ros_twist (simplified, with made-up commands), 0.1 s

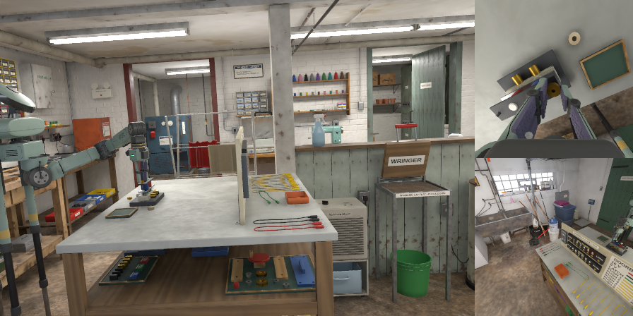R 749 -49 999, 0 0 -100, -55 -83 0, 23. Base. Camera 1144 -1887 1316, 5 99 -13, 100 -6 -6

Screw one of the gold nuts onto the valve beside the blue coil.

twist: {linear: {x: 0.000, y: 0.000, z: 0.000}, angular: {x: 0.00, y: 0.00, z: 0.12}}
gripper: {position: 0.018}
cmd_vel: {linear: {x: 0.000, y: 0.000}, angular: {z: 0.00}}
